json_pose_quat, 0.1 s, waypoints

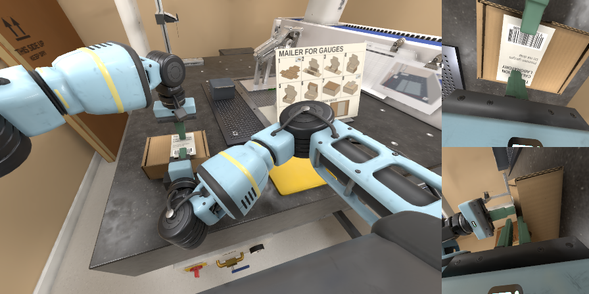R 514 15 72, 99 -4 -16, -16 1 -99, 12. L 604 13 70, 0 0 -100, 4 100 0, 0. Base. Head -14 46. Camera 207 -20 399, 68 -17 -72, -25 -97 0
{"right": {"position": [0.514, 0.015, 0.072], "rotation": [0.448, -0.529, 0.550, -0.466], "gripper": 0.012}, "left": {"position": [0.604, 0.013, 0.070], "rotation": [0.000, 0.021, 1.000, -0.001], "gripper": 0.000}, "base": [0.000, 0.000, 0.000], "head": [-0.251, 0.799]}

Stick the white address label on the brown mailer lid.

{"right": {"position": [0.502, 0.017, 0.076], "rotation": [0.447, -0.530, 0.550, -0.464]}, "left": {"position": [0.605, 0.013, 0.065], "rotation": [0.001, 0.026, 1.000, -0.003]}, "base": [0.001, 0.000, 0.000], "head": [-0.254, 0.797]}
